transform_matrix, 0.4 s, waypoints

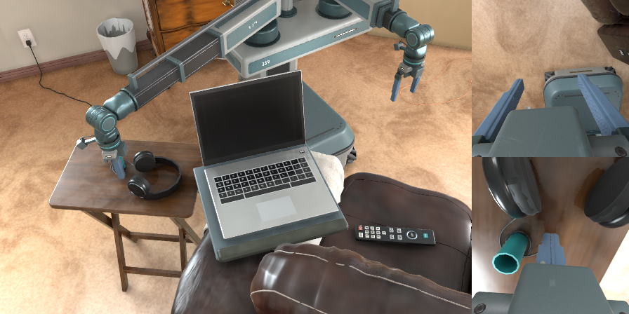R 309 -839 635, 0 0 -100, 88 -48 0, 0. L 476 172 636, 0 0 -100, 0 -100 0, 80. Camera 1334 -925 1734, -61 29 -74, 48 88 -5
right matrix: 0.482 0.876 0.002 0.309 0.876 -0.482 0.001 -0.839 0.002 0.001 -1.000 0.635; gripper: 0.000
left matrix: 1.000 0.000 -0.002 0.476 0.000 -1.000 0.002 0.172 -0.002 -0.002 -1.000 0.636; gripper: 0.080

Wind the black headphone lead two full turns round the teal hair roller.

right matrix: 0.485 0.875 0.003 0.316 0.875 -0.485 0.001 -0.841 0.002 0.002 -1.000 0.636
